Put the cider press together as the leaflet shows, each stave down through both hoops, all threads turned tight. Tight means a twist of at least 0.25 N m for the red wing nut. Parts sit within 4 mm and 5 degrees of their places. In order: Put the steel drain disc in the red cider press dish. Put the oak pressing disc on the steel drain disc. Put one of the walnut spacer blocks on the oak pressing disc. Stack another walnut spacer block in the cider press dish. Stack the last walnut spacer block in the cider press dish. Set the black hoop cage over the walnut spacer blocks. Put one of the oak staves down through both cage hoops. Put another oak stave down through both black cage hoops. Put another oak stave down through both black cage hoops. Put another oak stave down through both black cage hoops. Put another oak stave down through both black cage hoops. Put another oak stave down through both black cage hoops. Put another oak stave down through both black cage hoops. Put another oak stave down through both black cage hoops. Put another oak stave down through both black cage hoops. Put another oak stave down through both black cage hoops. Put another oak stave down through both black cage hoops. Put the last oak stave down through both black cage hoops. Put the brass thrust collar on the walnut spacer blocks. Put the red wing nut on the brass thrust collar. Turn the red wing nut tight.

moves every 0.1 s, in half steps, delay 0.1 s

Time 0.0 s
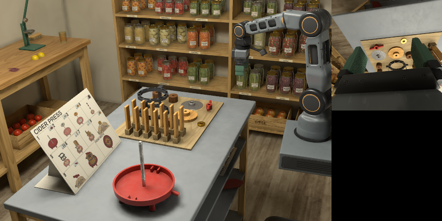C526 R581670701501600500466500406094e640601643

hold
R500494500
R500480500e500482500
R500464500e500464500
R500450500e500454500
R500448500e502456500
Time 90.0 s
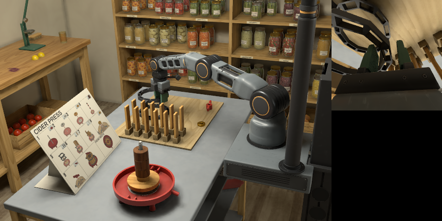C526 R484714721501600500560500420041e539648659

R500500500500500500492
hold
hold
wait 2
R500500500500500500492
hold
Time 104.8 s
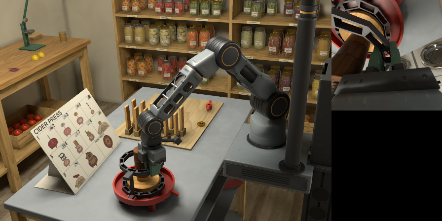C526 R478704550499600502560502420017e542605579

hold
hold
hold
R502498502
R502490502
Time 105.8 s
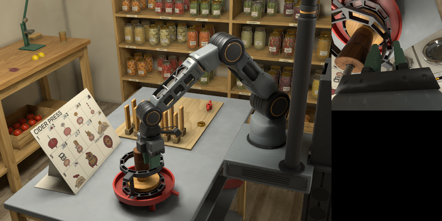C526 R478693551500600501553501415028e546602581

R494382550502568494500
R489394571502574490520
R486410591499580488500
R485428605497586488500
R482448617497590486500
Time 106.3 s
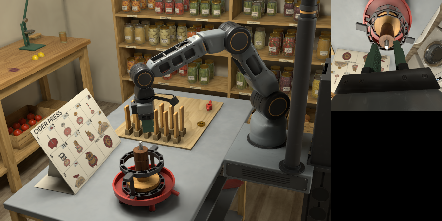C526 R476665566506600500495501400033e552595590

R478462625495594486500
R478478625491594488500
R478488627490598490500
R478496623490598490500
R474504623488598493500
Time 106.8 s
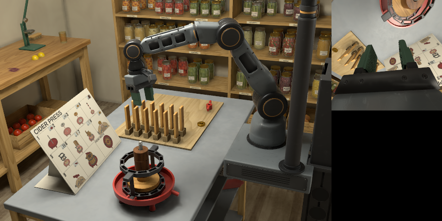C526 R471656597512598485422500438048e550596602

R472510623486598497500
R472516623486598499500
R472518621488598501500
R470524624488598505500
R470530628488600507500
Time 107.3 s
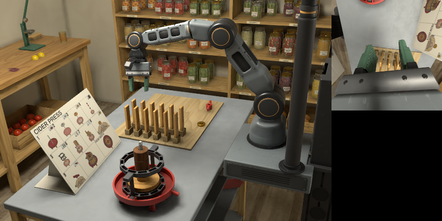C526 R464658629494595470402501522048e547599616

R470536628490598508500
R470540628492596510500
R470544628494592510500
R470550630497590512500
R472556625499584512500
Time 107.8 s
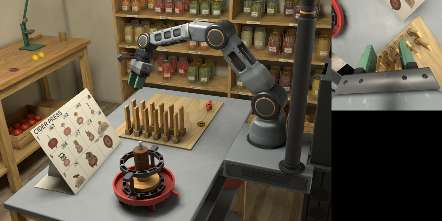C526 R457668663464591480454501589048e546604629

R474562621500580510500
R476570615502574508500
R479580599504564508500
R484578579504554506500
R488560549502538504500
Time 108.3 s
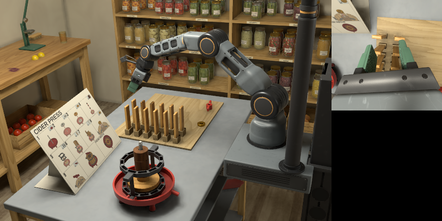C526 R451685694453588510522501598048e540616639

R491540524502522502500
R496520508
hold
R500498500502500500500
hold
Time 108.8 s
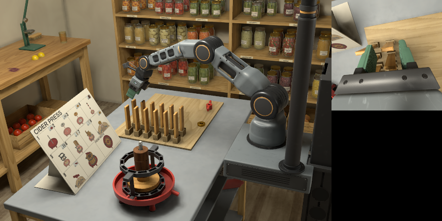C526 R450694701454587520540500592048e537623642

R498500498
hold
R498502500
R496506500
R494514500
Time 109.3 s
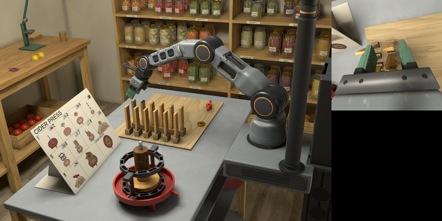C526 R450694701454587520540500592048e536623642

R492526500
R494538500
R496542500
R498536500
R498524500
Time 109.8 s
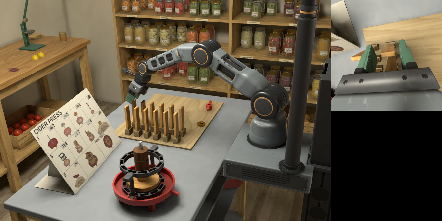C526 R448702701454587520540500592048e534627643

R500514500500500500494
hold
hold
R500500500500500500494
R500500500500500500494
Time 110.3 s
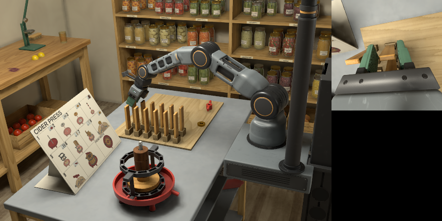C526 R448705701454587520540500592042e534629644

R500500500500500500494
R500498500500500500494
R500498500500500500494
R500500500500500500494
R500500500
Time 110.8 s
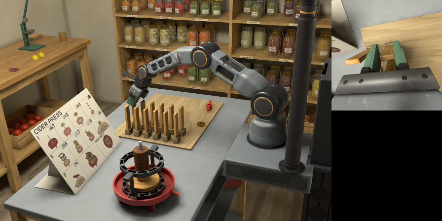C526 R448705701454587520540500592030e534629644

R500496500500500500494
R500488500
R500474500
R500454500
R502434496500498500500
